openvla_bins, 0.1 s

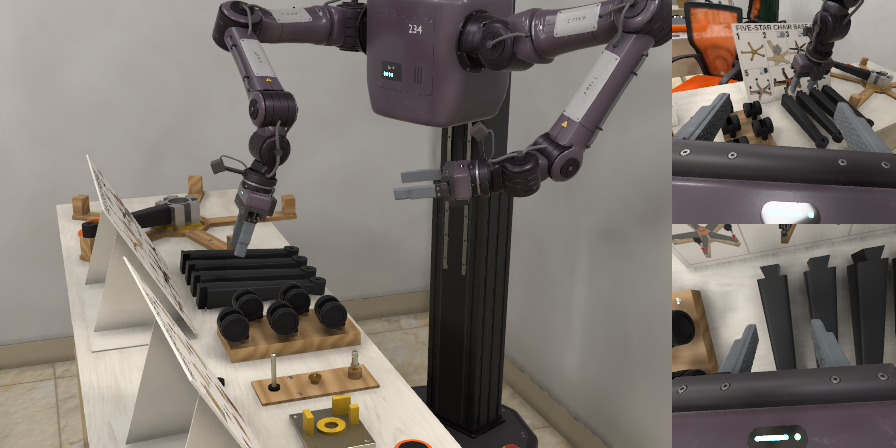R -195 43 1854, -31 93 19, -25 -27 93, 55. L 125 -71 1687, -97 9 21, 17 -29 94, 110. Base. Camera 735, 0 -95 -31

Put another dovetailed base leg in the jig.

127 135 128 128 127 129 128 128 128 128 128 128 128 255 128 128 128
